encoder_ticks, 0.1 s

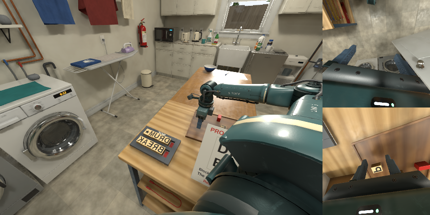R joints 87 95 -102 100 -93 75 -16, 332 -534 73, 0 0 -100, 36 -93 0, 52. L joints 146 45 -125 94 -53 97 -141, 430 263 388, 0 0 -100, 0 100 0, 110. Torso joints 388. Base. Head -40 36. Camera 96 -56 531, 62 -52 -59, -64 -77 0
3041,3128,884,3184,995,2906,1871,52,3707,2560,628,3112,1442,3152,442,110,388,0,0,2048,1594,2457

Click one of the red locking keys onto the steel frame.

3024,3133,898,3047,1033,2901,1717,52,3707,2560,628,3112,1442,3152,442,110,388,0,0,2048,1595,2457
